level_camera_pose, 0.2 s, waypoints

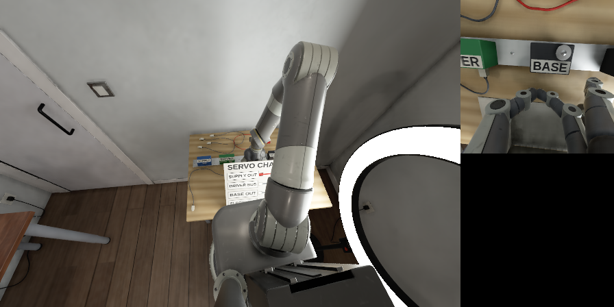R 123 890 474, -5 100 -3, 99 5 10, 0, tips 0 -11 175, 30 101 174, 0 6 177, -30 96 175. Base. Camera 940, 0 85 53, 100 0 0
R531723368495600497599505510000t500500500i500500500m500500500r500500500 B500500500

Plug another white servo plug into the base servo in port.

R527719368496600497598505521012t500489500i500520486m500513500r500523486
